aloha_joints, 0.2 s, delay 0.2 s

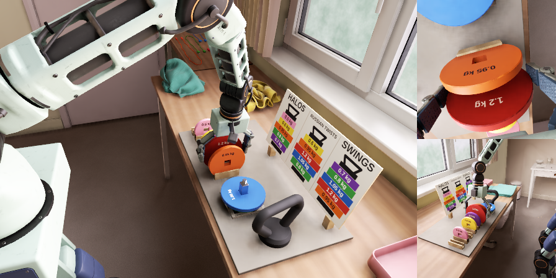R joints -8 62 28 89 -28 32 -47, 507 309 821, -1 19 -98, -100 -5 1, 135. Torso joints 427. Base. Camera 251 -375 1421, 23 77 -59, 96 -28 2
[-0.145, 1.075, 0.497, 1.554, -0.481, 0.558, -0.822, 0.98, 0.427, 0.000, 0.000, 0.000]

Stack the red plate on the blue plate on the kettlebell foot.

[-0.141, 1.053, 0.503, 1.570, -0.477, 0.563, -0.820, 0.88, 0.427, 0.000, 0.000, 0.000]
